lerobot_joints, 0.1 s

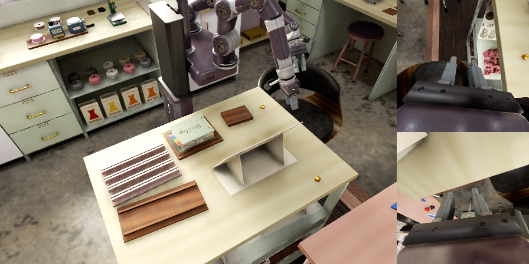R joints 69 3 45 108 -135 -8 82, 211 -519 118, 21 -25 -95, 28 94 -19, 41. L joints -42 60 17 50 -124 -42 -97, 435 -322 105, -11 -66 -74, -99 17 -1, 30. Torso joints 781. Base. Camera -584 -1210 1011, 28 62 -73, 88 -47 -6
{"right_j1.pos": 69.1, "right_j2.pos": 3.1, "right_j3.pos": 44.7, "right_j4.pos": 108.0, "right_j5.pos": -135.3, "right_j6.pos": -8.5, "right_j7.pos": 82.4, "right_grip.pos": 43, "left_j1.pos": -42.3, "left_j2.pos": 60.1, "left_j3.pos": 16.8, "left_j4.pos": 49.8, "left_j5.pos": -123.8, "left_j6.pos": -42.5, "left_j7.pos": -97.4, "left_grip.pos": 32, "t1.pos": 780.8, "forward.pos": 0.0, "left.pos": 0.0, "turn_left.pos": 0.0}

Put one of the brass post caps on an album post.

{"right_j1.pos": 66.3, "right_j2.pos": 4.8, "right_j3.pos": 43.9, "right_j4.pos": 109.0, "right_j5.pos": -136.7, "right_j6.pos": 1.3, "right_j7.pos": 80.2, "right_grip.pos": 43, "left_j1.pos": -42.3, "left_j2.pos": 60.2, "left_j3.pos": 16.8, "left_j4.pos": 49.7, "left_j5.pos": -123.8, "left_j6.pos": -42.5, "left_j7.pos": -97.4, "left_grip.pos": 32, "t1.pos": 780.8, "forward.pos": -0.2, "left.pos": 0.1, "turn_left.pos": 0.0}
